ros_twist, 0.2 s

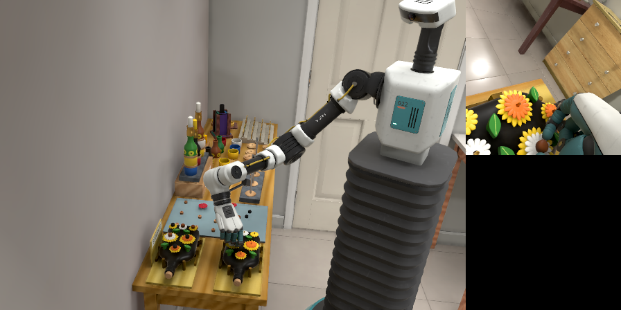R 456 -384 71, 0 0 -100, 50 86 0, 8, tips 18 30 107, 18 62 108, 6 44 65, -10 42 58, -22 41 52. Base. Camera 1440 233 977, -75 -48 -45, -55 83 4

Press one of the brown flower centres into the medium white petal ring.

twist: {linear: {x: -0.001, y: 0.001, z: 0.009}, angular: {x: 0.00, y: 0.00, z: 0.00}}
gripper: {position: 0.008}
thumb: {thumb_x: 0.000, thumb_y: 0.000, thumb_z: 0.000}
index: {index_x: 0.000, index_y: 0.000, index_z: 0.000}
middle: {middle_x: 0.000, middle_y: 0.000, middle_z: 0.018}
ring: {ring_x: 0.003, ring_y: -0.009, ring_z: 0.015}
little: {little_x: 0.001, little_y: -0.002, little_z: 0.018}
cmd_vel: {linear: {x: 0.000, y: 0.000}, angular: {z: 0.00}}
